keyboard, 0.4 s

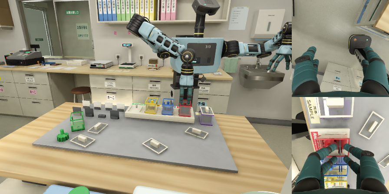R 201 303 803, 1 100 0, -19 0 -98, 15, tips 19 -16 132, 19 15 131, -19 16 131, -19 -16 131. L 798 172 985, 0 100 0, -99 0 -15, 112, tips 19 66 131, 19 -66 131, -19 -66 131, -19 66 131. Base. Camera 1281, 0 34 94, 100 0 0

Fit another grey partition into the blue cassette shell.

R> a95 r3 w3
